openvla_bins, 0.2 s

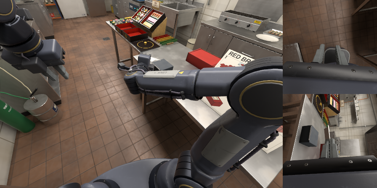R 31 -174 572, 23 -59 78, 10 -78 -62, 0. L -273 -61 375, -7 41 91, 97 -17 16, 28. Base. Camera 548, 0 -67 -74

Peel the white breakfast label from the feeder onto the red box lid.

120 142 97 128 110 110 0 128 128 128 128 128 128 64 128 128 128
